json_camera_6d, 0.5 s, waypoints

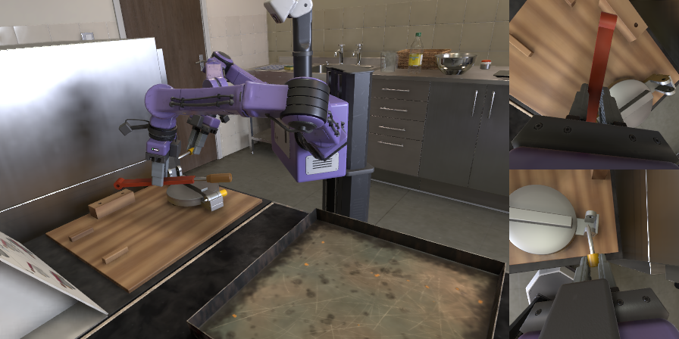R -204 -68 1159, -37 92 14, -81 -39 43, 18. L -250 23 915, -18 86 48, 8 -47 88, 23. Base. Camera 489, -6 -92 -39
{"right": {"position": [-0.204, -0.068, 1.159], "rotation": [-0.450, -0.045, -0.892, -0.813, -0.392, 0.430], "gripper": 0.018}, "left": {"position": [-0.250, 0.023, 0.915], "rotation": [-0.980, -0.198, -0.014, 0.082, -0.470, 0.879], "gripper": 0.023}, "base": [0.000, 0.000, 0.000]}

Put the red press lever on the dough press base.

{"right": {"position": [-0.172, -0.051, 1.186], "rotation": [-0.688, -0.179, -0.703, -0.656, -0.258, 0.709], "gripper": 0.000}, "left": {"position": [-0.196, -0.006, 1.009], "rotation": [-0.733, -0.456, 0.505, 0.678, -0.427, 0.598], "gripper": 0.000}, "base": [0.000, 0.000, 0.000]}
